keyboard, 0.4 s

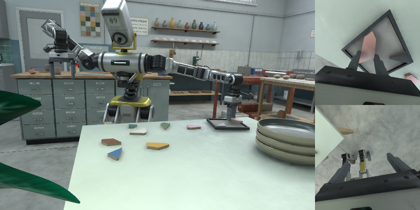R -498 101 1106, 0 100 0, -98 0 18, 110. L 415 299 1103, 0 100 0, -74 0 -68, 39. Base. Camera 341, 1 21 98, 100 -3 0

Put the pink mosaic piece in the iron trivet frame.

L> d1 f10 w1 x8
